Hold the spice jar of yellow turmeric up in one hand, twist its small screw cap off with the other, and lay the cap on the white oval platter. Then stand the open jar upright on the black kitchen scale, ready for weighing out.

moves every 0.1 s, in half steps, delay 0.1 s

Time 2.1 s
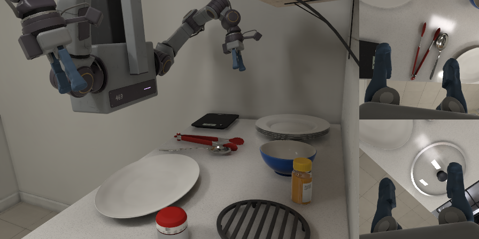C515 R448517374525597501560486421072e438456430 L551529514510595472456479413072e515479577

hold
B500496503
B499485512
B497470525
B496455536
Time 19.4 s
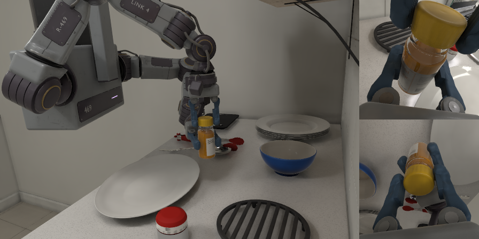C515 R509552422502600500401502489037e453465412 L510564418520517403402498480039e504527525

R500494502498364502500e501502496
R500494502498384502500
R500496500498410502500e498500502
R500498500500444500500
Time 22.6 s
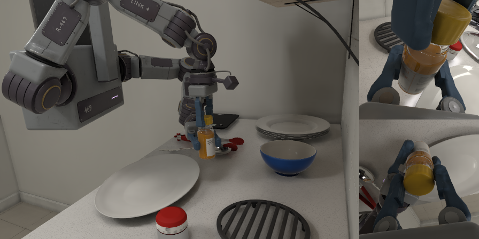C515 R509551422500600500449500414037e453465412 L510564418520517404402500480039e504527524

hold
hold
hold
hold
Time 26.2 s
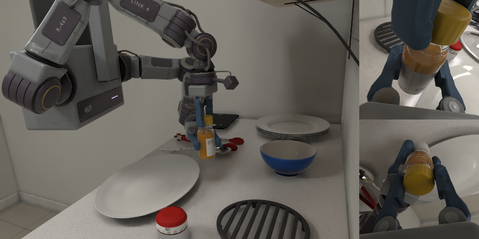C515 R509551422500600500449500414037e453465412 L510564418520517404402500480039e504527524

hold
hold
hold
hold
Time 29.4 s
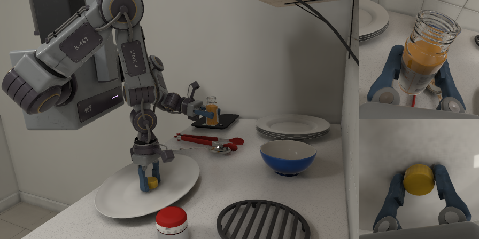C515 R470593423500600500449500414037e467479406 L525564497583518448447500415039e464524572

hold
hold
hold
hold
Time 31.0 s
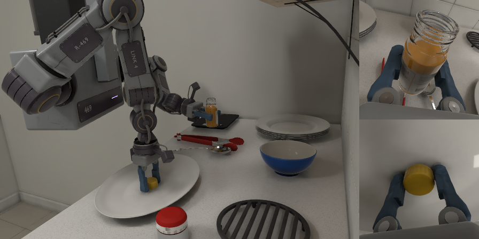C515 R470593423500600500449500414037e467479407 L524564488578517440439500421039e468525570

hold
hold
hold
hold
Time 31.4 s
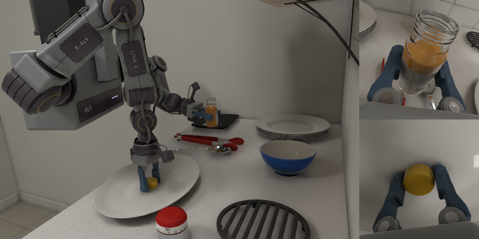C515 R470593423500600500449500414037e467479407 L524564488578517440439500421039e468525570

hold
hold
hold
hold
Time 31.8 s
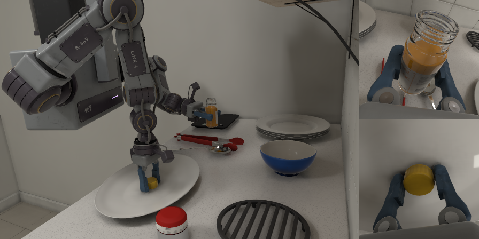C515 R470593423500600500449500414037e467479407 L524564488578517440439500421039e468525570

hold
hold
hold
hold
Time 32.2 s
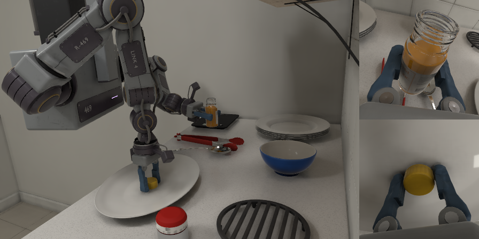C515 R470593423500600500449500414037e467479407 L524564488578517440439500421039e468525570

hold
hold
hold
hold
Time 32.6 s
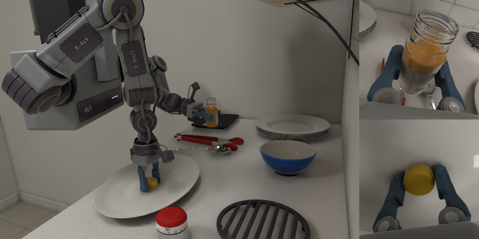C515 R470593423500600500449500414037e467479407 L524564488578517440439500421039e468525570

hold
hold
hold
hold
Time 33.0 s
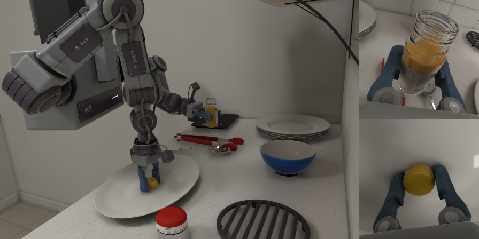C515 R470593423500600500449500414037e467479407 L524564488578517440439500421039e468525570

hold
hold
hold
hold
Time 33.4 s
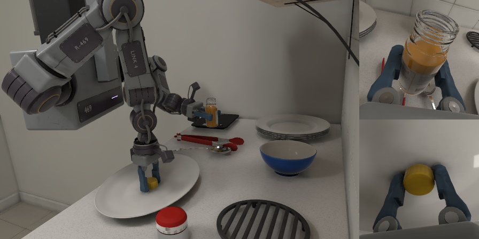C515 R470593423500600500449500414037e467479407 L524564488578517440439500421039e468525570

hold
hold
hold
hold
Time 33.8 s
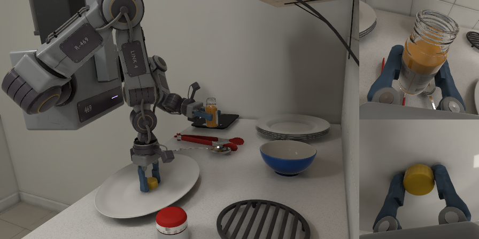C515 R470593423500600500449500414037e467479407 L524564488578517440439500421039e468525570

hold
hold
hold
hold
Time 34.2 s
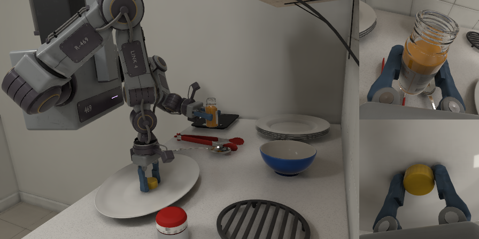C515 R470593423500600500449500414037e467479407 L524564488578517440439500421039e468525570

hold
hold
hold
hold
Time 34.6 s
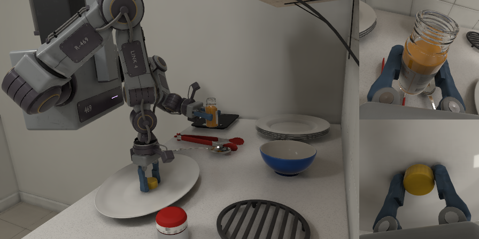C515 R470593423500600500449500414037e467479407 L524564488578517440439500421039e468525570

hold
hold
hold
hold
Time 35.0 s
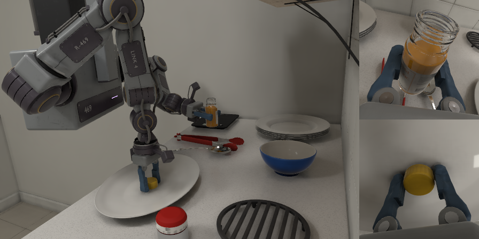C515 R470593423500600500449500414037e467479407 L524564488578517440439500421039e468525570

hold
hold
hold
hold
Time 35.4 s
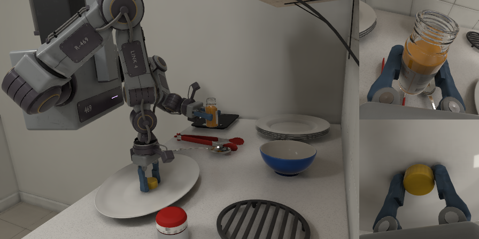C515 R470593423500600500449500414037e467479407 L524564488578517440439500421039e468525570

hold
hold
hold
hold
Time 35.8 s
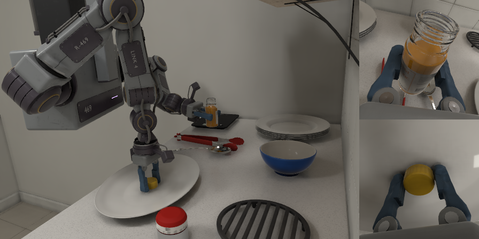C515 R470593423500600500449500414037e467479407 L524564488578517440439500421039e468525570

hold
hold
hold
hold
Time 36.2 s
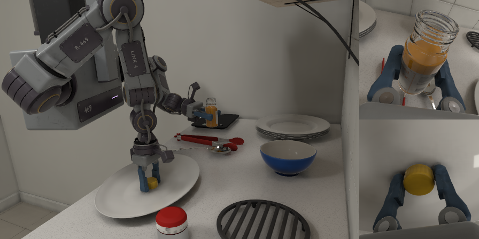C515 R470593423500600500449500414037e467479407 L524564488578517440439500421039e468525570

hold
hold
hold
hold
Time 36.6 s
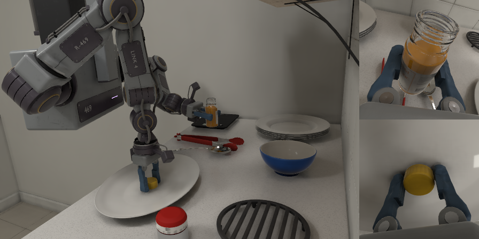C515 R470593423500600500449500414037e467479407 L524564488578517440439500421039e468525570

hold
hold
hold
hold
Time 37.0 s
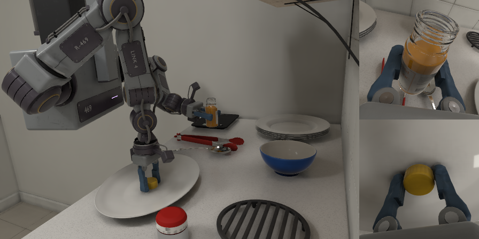C515 R470593423500600500449500414037e467479407 L524564488578517440439500421039e468525570

hold
hold
hold
hold
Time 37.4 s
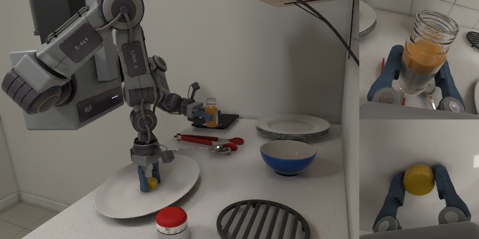C515 R470593423500600500449500414037e467479407 L524564488578517440439500421039e468525570

hold
hold
hold
hold
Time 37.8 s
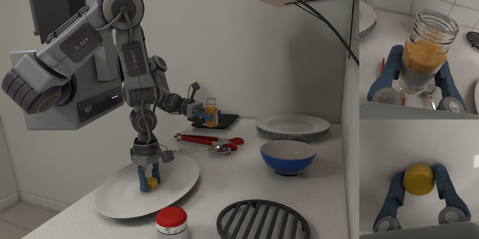C515 R470593423500600500449500414037e467479407 L524564488578517440439500421039e468525570

hold
hold
hold
hold
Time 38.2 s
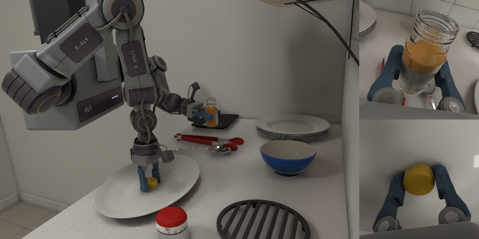C515 R470593423500600500449500414037e467479407 L524564488578517440439500421039e468525570

hold
hold
hold
hold
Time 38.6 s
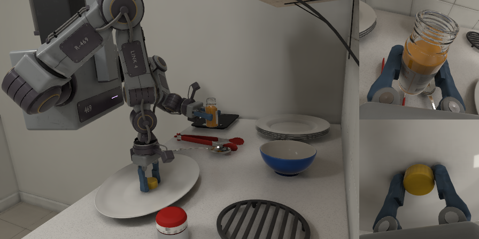C515 R470593423500600500449500414037e467479407 L524564488578517440439500421039e468525570

hold
hold
hold
hold
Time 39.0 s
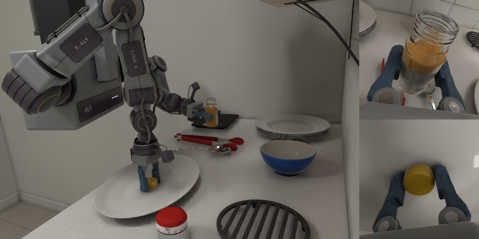C515 R470593423500600500449500414037e467479407 L524564488578517440439500421039e468525570

hold
hold
hold
hold
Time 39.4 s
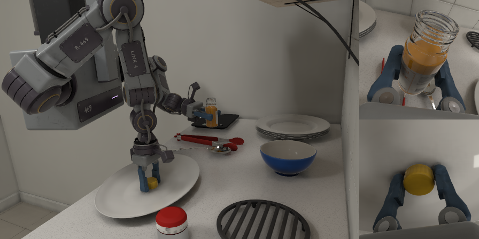C515 R470593423500600500449500414037e467479407 L524564488578517440439500421039e468525570

hold
hold
hold
hold
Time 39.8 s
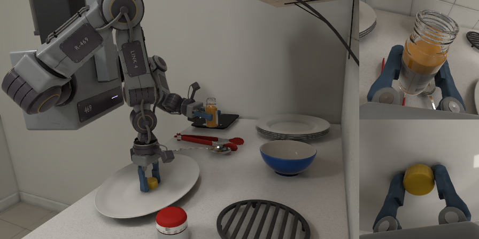C515 R470593423500600500449500414037e467479407 L524564488578517440439500421039e468525570

hold
hold
hold
hold
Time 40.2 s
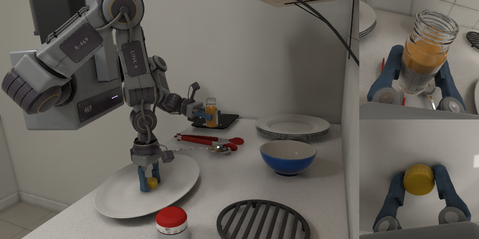C515 R470593423500600500449500414037e467479407 L524564488578517440439500421039e468525570

hold
hold
hold
hold
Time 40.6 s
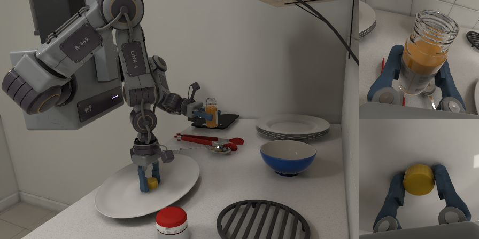C515 R470593423500600500449500414037e467479407 L524564488578517440439500421039e468525570

hold
hold
hold
hold
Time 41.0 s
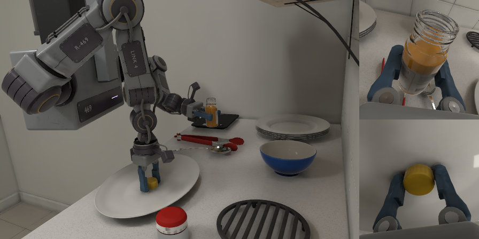C515 R470593423500600500449500414037e467479407 L524564488578517440439500421039e468525570

hold
hold
hold
hold
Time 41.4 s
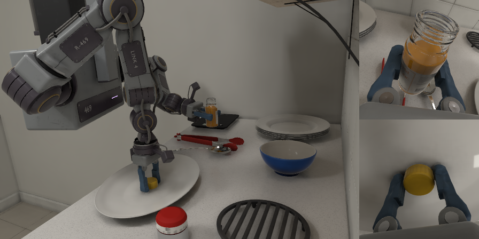C515 R470593423500600500449500414037e467479407 L524564488578517440439500421039e468525570

hold
hold
hold
hold
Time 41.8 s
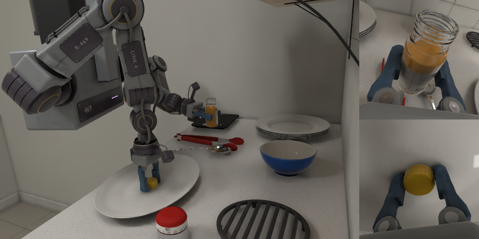C515 R470593423500600500449500414037e467479407 L524564488578517440439500421039e468525570

hold
hold
hold
hold
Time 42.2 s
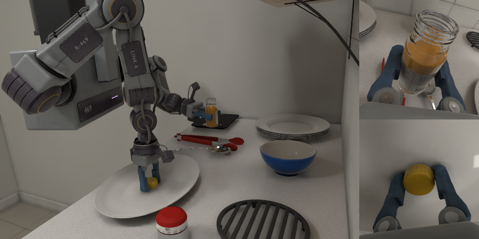C515 R470593423500600500449500414037e467479407 L524564488578517440439500421039e468525570

hold
R500500500500500500516 L503500520500496500500
L508500543500492500500
L515500576500484500500
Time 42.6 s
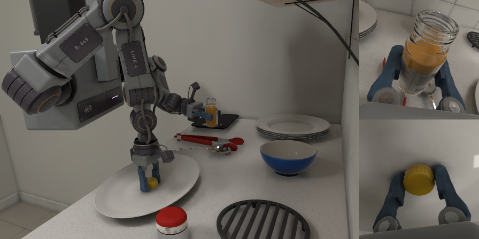C515 R470593423500600500449500414038e467479407 L524564490578518441440500420039e468525571

R500496502 L520500600500478500500
R500480500 L523500618500472500500
R502460502500500498500 L524500628500466500500
R515436503502500489500 L525502632500462500500
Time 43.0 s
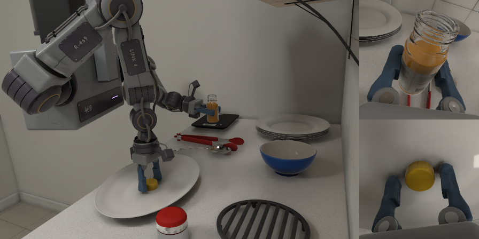C515 R470591423500600500449500414053e467478406 L527564506585518451450500413039e455523575

R527422505504500479500 L523502632500460500500e443490508
R544422510507500470500 L523502632500458500500
R553434511508500466500 L524502634500456500500
R553450513507500470500 L524500634500456500500
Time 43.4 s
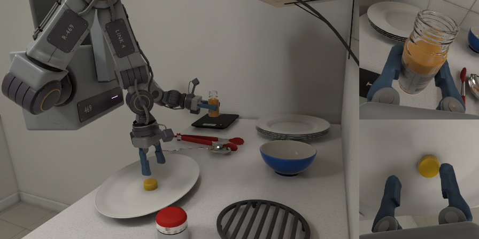C515 R474579424512599503449509414053e458469404 L531565528594518471471500404039e444521577

R546462510506500477500 L524500634500458500500
R530476507 L524502634502460500500
L523504632502462500500
L523514630500466500500
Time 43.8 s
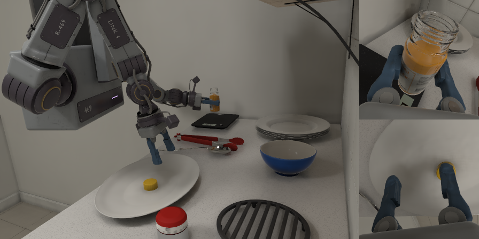C515 R481573426524597506451518415053e452464402 L535565551598518494494500400039e439521577

R502500500 L519528621500470500500
L515548595500478500500
L511558565
L506556535
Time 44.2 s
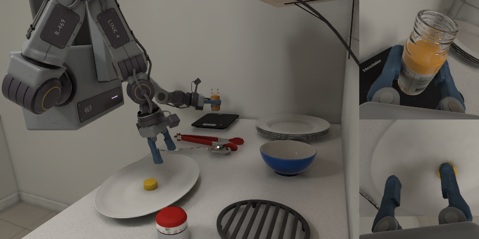C515 R482573426525597506451518415053e452464402 L538570570598517509509500400039e440522577

L505546515
L503528504
hold
hold
